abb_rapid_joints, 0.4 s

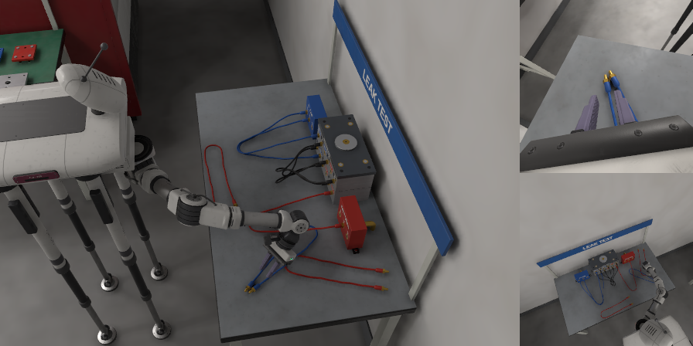R joints 64 107 -116 69 -85 107 147, 647 -416 81, -56 -32 -77, -50 87 0, 29. Torso joints 634. Base. Camera 513 -1250 1621, 9 64 -76, 99 -16 -2
MoveAbsJ [63.5,106.7,-116.3,68.8,-84.7,107.0,147.5], vmax, fine, tool0;
g_MoveTo 28.7;
Set_torso [633.7];
Set_base [0.0,0.0,0.0];

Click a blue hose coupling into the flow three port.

MoveAbsJ [64.1,105.0,-117.4,68.7,-85.5,105.7,148.4], vmax, fine, tool0;
